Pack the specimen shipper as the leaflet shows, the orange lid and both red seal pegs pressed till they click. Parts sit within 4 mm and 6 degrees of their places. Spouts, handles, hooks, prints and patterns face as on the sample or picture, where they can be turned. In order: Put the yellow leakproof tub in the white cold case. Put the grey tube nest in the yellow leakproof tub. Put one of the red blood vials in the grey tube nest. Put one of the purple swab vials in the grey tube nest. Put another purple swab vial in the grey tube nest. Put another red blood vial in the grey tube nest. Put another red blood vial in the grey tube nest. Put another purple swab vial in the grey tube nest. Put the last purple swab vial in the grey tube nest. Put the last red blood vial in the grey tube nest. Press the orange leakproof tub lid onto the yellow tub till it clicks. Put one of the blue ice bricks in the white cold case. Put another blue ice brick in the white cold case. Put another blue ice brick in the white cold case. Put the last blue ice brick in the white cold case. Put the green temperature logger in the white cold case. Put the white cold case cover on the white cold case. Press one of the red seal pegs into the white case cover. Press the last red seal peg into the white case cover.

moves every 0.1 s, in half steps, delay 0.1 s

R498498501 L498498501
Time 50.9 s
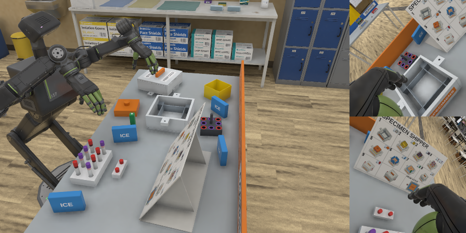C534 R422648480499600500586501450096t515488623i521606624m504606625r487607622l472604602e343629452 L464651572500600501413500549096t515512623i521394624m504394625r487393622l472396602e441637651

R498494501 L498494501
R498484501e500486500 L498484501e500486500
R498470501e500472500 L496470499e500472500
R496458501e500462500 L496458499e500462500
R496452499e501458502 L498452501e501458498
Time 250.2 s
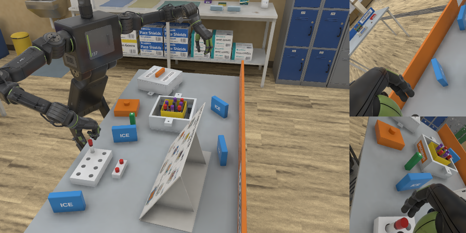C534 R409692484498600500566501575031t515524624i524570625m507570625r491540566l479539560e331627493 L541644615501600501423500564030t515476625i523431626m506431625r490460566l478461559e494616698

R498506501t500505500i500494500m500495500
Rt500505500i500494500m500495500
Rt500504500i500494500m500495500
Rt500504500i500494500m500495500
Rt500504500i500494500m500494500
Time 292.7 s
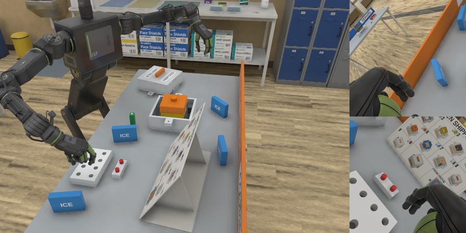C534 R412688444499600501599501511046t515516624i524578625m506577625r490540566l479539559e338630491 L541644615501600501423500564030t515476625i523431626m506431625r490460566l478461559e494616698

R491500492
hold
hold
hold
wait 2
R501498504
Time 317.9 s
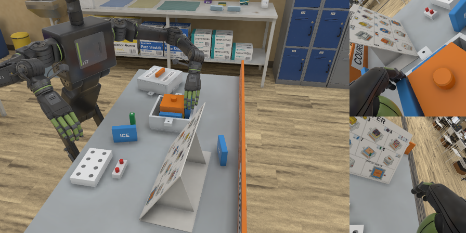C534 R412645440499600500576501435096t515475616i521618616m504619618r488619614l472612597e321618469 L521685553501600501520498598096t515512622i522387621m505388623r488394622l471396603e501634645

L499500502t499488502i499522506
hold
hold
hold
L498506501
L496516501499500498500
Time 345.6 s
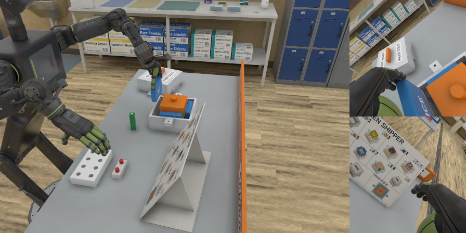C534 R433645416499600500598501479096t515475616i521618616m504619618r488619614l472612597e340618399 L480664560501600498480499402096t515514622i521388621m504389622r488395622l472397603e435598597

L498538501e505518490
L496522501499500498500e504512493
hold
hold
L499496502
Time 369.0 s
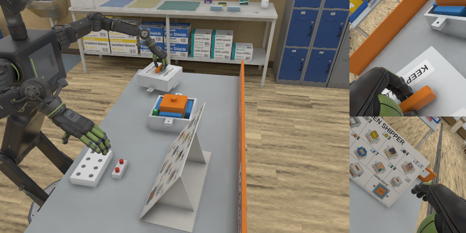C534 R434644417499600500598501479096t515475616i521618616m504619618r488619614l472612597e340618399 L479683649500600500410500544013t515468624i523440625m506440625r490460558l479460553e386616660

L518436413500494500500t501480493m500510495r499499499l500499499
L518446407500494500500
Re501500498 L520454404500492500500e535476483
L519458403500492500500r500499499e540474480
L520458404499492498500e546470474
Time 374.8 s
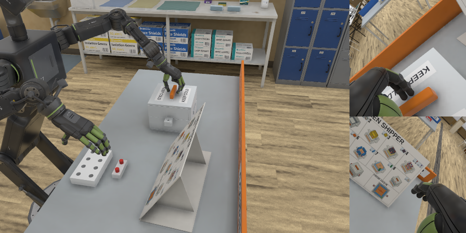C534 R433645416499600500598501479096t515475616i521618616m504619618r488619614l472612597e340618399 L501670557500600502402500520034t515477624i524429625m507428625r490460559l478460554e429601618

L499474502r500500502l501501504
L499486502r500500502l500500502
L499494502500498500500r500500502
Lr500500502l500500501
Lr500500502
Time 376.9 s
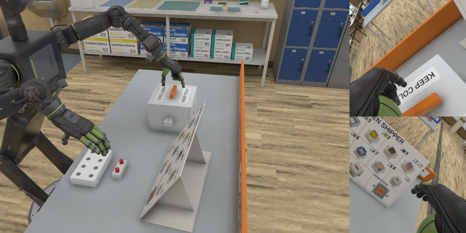C534 R433645416499600500598501479096t515475616i521618616m504619618r488619614l472612597e340618399 L500663556500600502402500519054t515499624i515404626m506456574r490460566l478461560e429598618

L465494454498504501500t500486500i500511500
L453508435498506501500t500486500i500512500e510492470
L446522422496508501500t500488500i500512500e514496462
L444532417496508501500t500490500i500512500e518506455
L444538417496506501500t500501500i500501500e519514453
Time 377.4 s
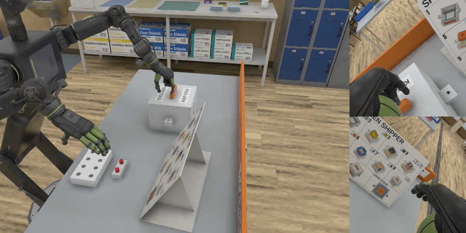C534 R433645416499600500598501479096t515475616i521618616m504619618r488619614l472612597e340618399 L490665540500600500403500524026t515481624i515423626m506456574r490460566l478461560e430596612

L442540417496508501500t501494499i501508499m500500499r500500499l501500499e519518446
L442540417494508502500t500498500i499505500m500500501r499500500l501500500e518520447
L442542417494508502500t500493499i500509499m500500499r500500499l500500499e517524439
L442540417496508501500t499501500i499500500m500501500e515526433
L442542417496508501500t500500501i500499500m500500501r500500501l500500501e513530431
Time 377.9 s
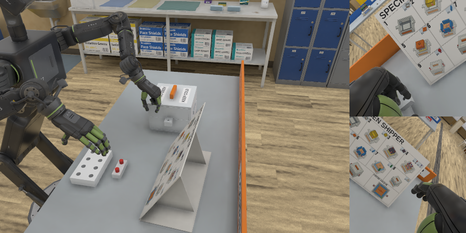C534 R433645416499600500598501479096t515475616i521618616m504619618r488619614l472612597e340618399 L475677517498600496405500531015t515475624i515432625m506456574r490460565l479461559e435600598

L444540418494506500500t500501501m500500501r500500501l500500501e509532433
L442542417494506502500e505534427
L442542417496508501500e501536427
L444540418496508501500e496536424
L442542419496508501500
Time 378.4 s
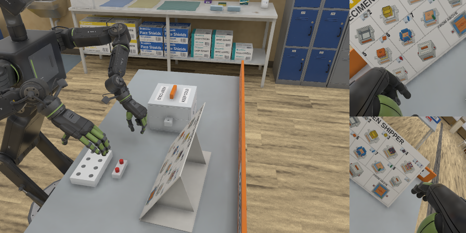C534 R433645416499600500598501479096t515475616i521618616m504619618r488619614l472612597e340618399 L460688494497600493407500538017t515476625i515430625m506457574r490460566l478461560e437609579

L445542420496506501500
L449538428496506499500i500501500e484560434
L457534440496506499500e484566455
L468528455496504501500e485568471
L479518473498502501500e487552485
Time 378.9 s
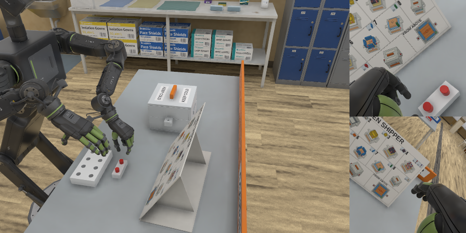C534 R433645416499600500598501479096t515475616i521618616m504619618r488619614l472612597e340618399 L448699474496599491410500543017t515476625i515431625m506457574r490460566l478461560e434623562

L488514489e491534490
L495504497
hold
hold
hold
L499504502
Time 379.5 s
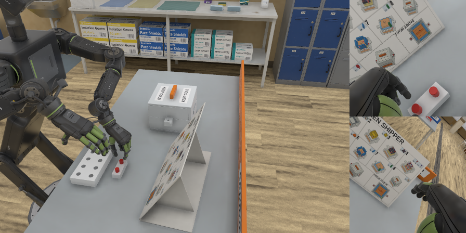C534 R433645416499600500598501479096t515475616i521618616m504619618r488619614l472612597e340618399 L446702471496599490410500544017t515476625i515431625m506457574r490460566l478461560e432630559

L499510502498502501500e497524503
L499518502e493540506
L501522502e491544505
L501520502e490538501
L499514502t500493500i500505500e492528500
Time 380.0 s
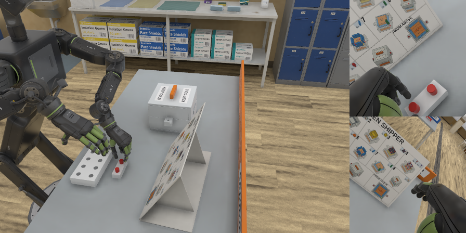C534 R433645416499600500598501479096t515475616i521618616m504619618r488619614l472612597e340618399 L446706471495599490410500544017t515476625i515431625m506457574r490460566l478461560e431637561

L499508502e492524502
L499506502i500505500e494520500
Lt500494500i500505500
Lt500495500i500505500
Lt500494500i500505500
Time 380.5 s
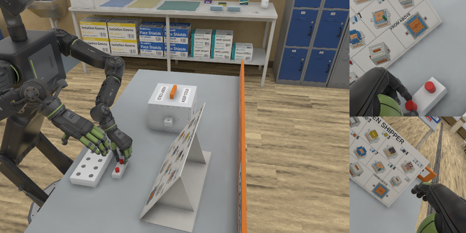C534 R433645416499600500598501479096t515475616i521618616m504619618r488619614l472612597e340618399 L446709471495599490410500544007t515468625i516436626m506457574r490460566l478461560e430642562

Lt501493498i501507498
Lt502482493i503518493m500500497r500500497l501500498
Lt503472487i505527487
Lt504469486i506529486m500500497r500500497l501500497
Li505529486m500500497r500500497l501500497
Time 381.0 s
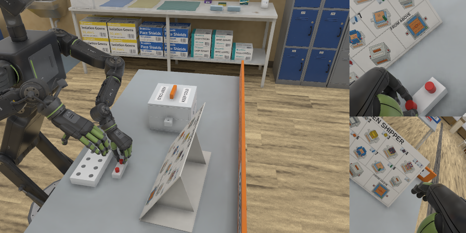C534 R433645416499600500598501479096t515475616i521618616m504619618r488619614l472612597e340618399 L446709471495599490410500544003t515466624i516439625m506456572r490460564l479461558e430642562

L497496503m500500497r500500497
L497488503t504469486m500500497r500500497l501500498
L499476502m500500497r500500497l500500498e499506502
L499460502e497512505
L500446506m500500497r500499497l500500498e499512511
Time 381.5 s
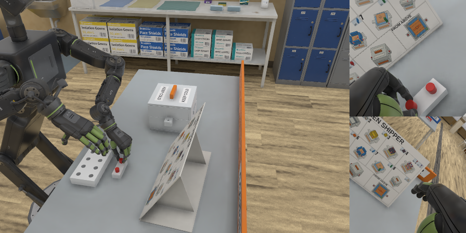C534 R433645416499600500598501479096t515475616i521618616m504619618r488619614l472612597e340618399 L446706471495599490410500544002t515465624i517440625m506456568r490460560l479461555e430642562

L511430522e509492524
L519422542m500500497l500499498
L532424564
L538434578m500499498r499499499l500499499
L543444589e519466584
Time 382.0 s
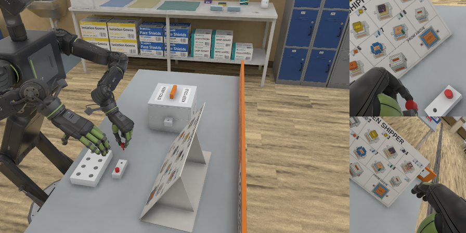C534 R433645416499600500598501479096t515475616i521618616m504619618r488619614l472612597e340618399 L450689478495599490410501544002t515465624i517440625m506456564r490459557l479460552e433639572

L546452593499498498500e513468586
L547458595r500498499l500499499e505472588
L547462595
L548462596
L548464596
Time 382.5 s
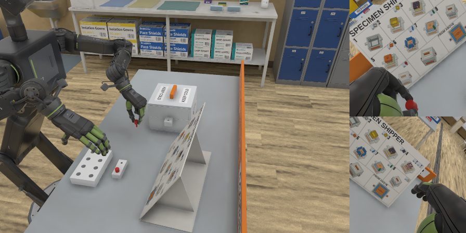C534 R433645416499600500598501479096t515475616i521618616m504619618r488619614l472612597e340618399 L462677503497599489410502544003t515465624i517440625m506455563r490457556l478459551e436632596

L550462598
L548464596498498501500e481472575
L548464596
L548464596
L548462596
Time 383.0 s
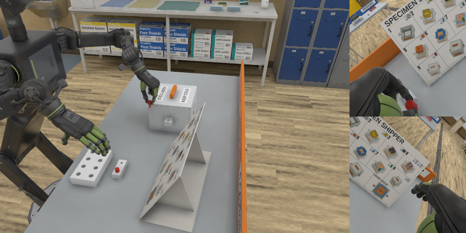C534 R433645416499600500598501479096t515475616i521618616m504619618r488619614l472612597e340618399 L475667528496599488410502543003t515465624i517440625m506455563r490457556l478459551e431626617

L550462598
L548464596
L548464598499498498500t505469486
L548464596e480482531
L548464596
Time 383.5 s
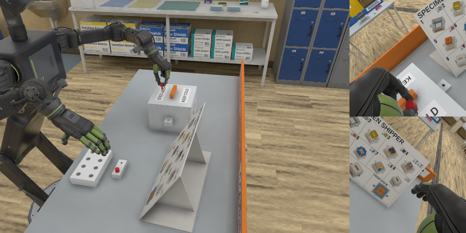C534 R433645416499600500598501479096t515475616i521618616m504619618r488619614l472612597e340618399 L488658554496599488409502542003t515465624i517440625m506455563r490457556l478459551e424622631

L548468598
L548478596500498500500
L550490598
L546512591
L530554564501500498500
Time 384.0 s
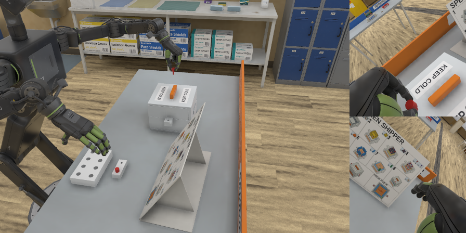C534 R433645417499600500598501479096t515475616i521618616m504619618r488619614l472612597e340618399 L502651580497599487409502541003t515465624i517440625m506455563r490457556l478459551e420620636

L515586535e492528507
L505604515
L499600504
L498588499
L498568499t506469486
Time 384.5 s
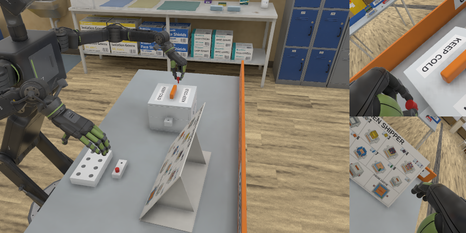C534 R433645417499600500598501479096t515475616i521618616m504619618r488619614l472612597e340618399 L507673589497599488409503541003t515465624i517440625m506455563r490457556l478459551e418627637

L498546499
L498526499
L498510501
hold
hold
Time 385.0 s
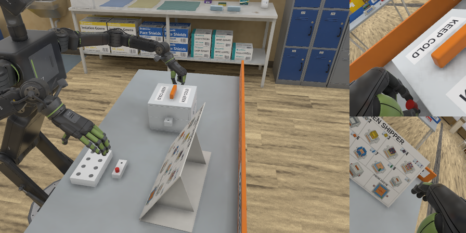C534 R434645417499600500598501479096t515475616i521618616m504619618r488619614l472612597e340618399 L507685589498599488409503541003t516465624i517440625m506455563r490457556l478459551e418632636

hold
hold
L498498501
L498498499
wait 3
L498500501
L498502501502500501500
L496504501
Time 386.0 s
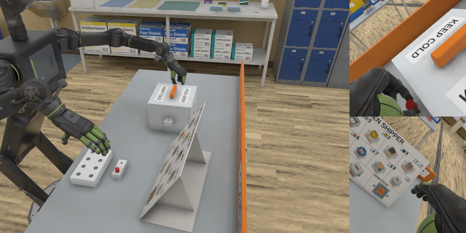C534 R433645417499600500598501479096t515475616i521618616m504619618r488619614l472612597e340618399 L507685589498599488409503541003t516465624i517440625m506455563r490457556l478459551e418632636

L496504501502498499500
L497508503502498499500
L498510501
L498510501
L498508501
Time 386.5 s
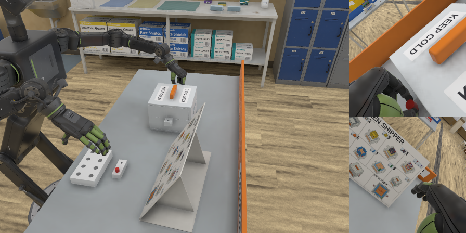C534 R433645417499600500598501479096t515475616i521618616m504619618r488619614l472612597e340618399 L507687589497599490409502541003t516465624i517440625m506455563r490457556l478459551e418633636

hold
L498504501
hold
hold
L496506501
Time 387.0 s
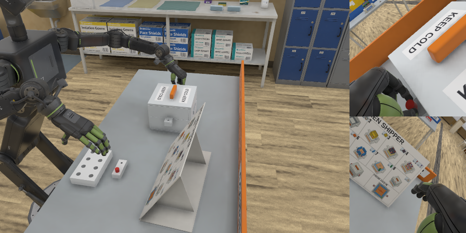C534 R433645417499600500598501479096t515475616i521618616m504619618r488619614l472612597e340618399 L507688589498599490409502541003t516465624i517440625m506455563r490457556l478459551e418633636

L497510503
L497514503
L497514503
L495516504
L495520504
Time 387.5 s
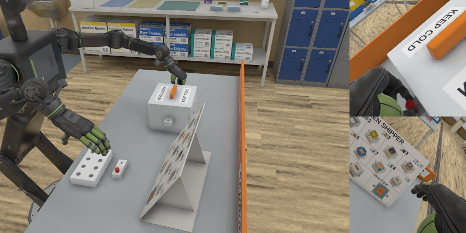C534 R433645417499600500598501479096t515475616i521618616m504619618r488619614l472612597e340618399 L507690589498599490409502541003t516465624i517440625m506455563r490457556l478459551e418634635

L495524504
L495528504
L495526504e501502498
L493530506t502470486
hold
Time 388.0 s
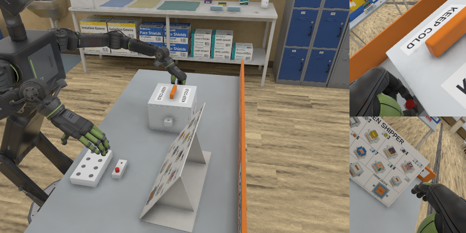C534 R433645416499600500598501479096t515475616i521618616m504619618r488619614l472612597e340618399 L507691589499599489409503540003t517465624i517439625m506455563r490457556l478459551e418635635

hold
L495530506
hold
hold
Rt500501502i499498502m500493502r500498500
Rt503505503i497495504m499470501r500476505l500495503
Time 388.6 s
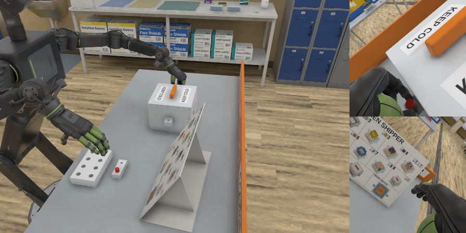C534 R433645416499600500598501479096t515475616i521618616m504619618r488619614l472612597e340618399 L507691589499599489409503540002t516465624i517439625m506455563r490457556l478459551e418634635

Rt501508506i495491506m501436480r500439492l501466510
Rt501510506i495490506m502436460r502428464l505434492
Rt501508504m501461462r502451452l506436463
Rt498505502r502482462l507464456
Rm501498493r501497483l502493470
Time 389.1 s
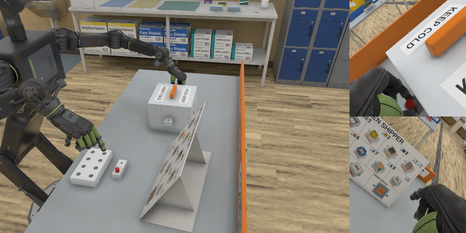C534 R433645416499600500598501479075t517486623i515606623m506546582r489542577l479541579e340618399 L507691589499599489409503540002t516465624i517439625m506455563r490457556l478459551e418634635

Rt498501500m501498494l500500489
Rr500500498
R504498505t500508502i500485502m500499497r500500498l500500498 L495528506
R505496509t500514502i500481502 L495520504
R505500517t500514501i500484501 L497512503
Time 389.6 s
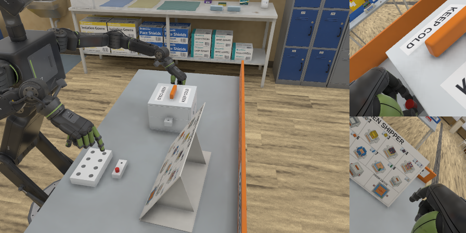C534 R433645417499600500598501479064t515491624i515597625m506543574r490540566l479539560e340618399 L507691589498599489409503540002t516465624i517439625m506455563r490457556l478459551e418634635

R507518529502500499500t500510500i500487500 L497506503500502500500
R508540539504500499500i499487500 L496500501t501480492i502520492
R509560550504500499500t500504498i500487500 Lt500495499i500505499
R508572556504500499500t500510500i500489500 Lt500501500i500498500
R509582558506500498500t500512500i500495500 L497498503t501503500i501496500
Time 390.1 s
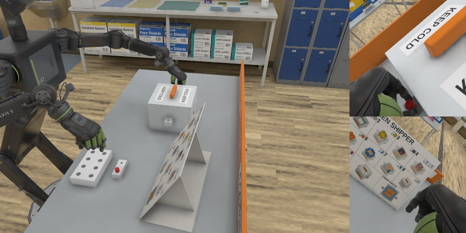C534 R436655426500600503598501479038t515506624i515575625m506543574r490540566l478539559e342620399 L507691589498599489409503541004t515466624i516438626m506455563r490457556l478459551e418634636

R509586558506500498500t500512500i500496500e522518504 L497496503t501507500i501494500m500500501r500501501l500500501
R509588558506500498500t500510500 L498490501t500509500i500494500m500501505r500502504l500501503
R509588558506500498500t500499500 L498480501t499509500i499494500m500502507
R509590558506500498500t501506499i501491498m500500499r500500499l500500499 L494462502499498498500t499505500i499498500m500501507r500502506l501502505
R510588555t500505500i500499500m500501500r500500501l501500500 L489444505m500500506r500500504l501500504
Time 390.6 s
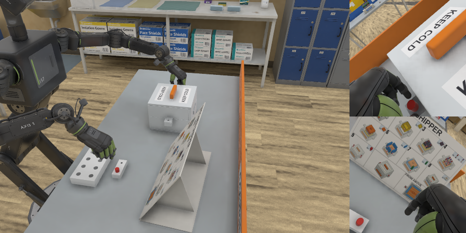C534 R439678442501600508598501480023t515518625i515570625m506543574r490540566l478539559e348627401 L507689589498599490409503541017t515476624i516430626m506457569r490459559l478460553e418633636

R510586553504500499500t500505500r500500501 L478430511502496499500r500500504l500500503
R508576548506500498500t500504500i500499500r500500501 L467422516504494501500i499500500r500500502l500500502
R504566543t500501500i500502500 L454416520504492501500m500500501r500501503l500500502
R503550532 L445416525504492499500m500500501r500500502
R502532520502500499500m500499500 L438422529504490499500r500500502l501500501
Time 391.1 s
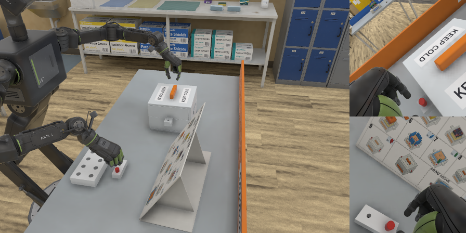C534 R441699455501599512598501480016t515525624i516568625m506544574r490540566l479539559e357638405 L499669593500600492407502536019t515477624i515430626m507457573r490460565l478460558e412626643

R501518510 L436428532506490500500
L433428533507490502500
L432432531507488502500l500501501
L432438531504488501500
R498498501 L438444529504490501500
